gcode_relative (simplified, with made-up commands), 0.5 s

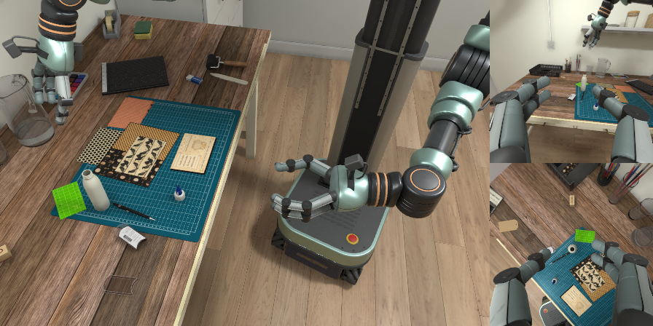R 721 -495 345, 38 -15 -91, -37 -93 0, 61, tips 0 -40 145, 12 38 147, -12 38 147. L 640 -25 301, 38 -92 -7, -93 -38 0, 64, tips 0 41 146, 12 -40 147, -12 -40 147. Camera 1040 124 833, -58 -33 -75, -49 87 0

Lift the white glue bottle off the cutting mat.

T1 G91 G1 X-0.3 Y0.0 Z-50.1 A0.0 B0.0 C0.0 S61.8
T2 G91 G1 X0.2 Y0.1 Z-50.3 A0.0 B0.0 C0.0 S63.9
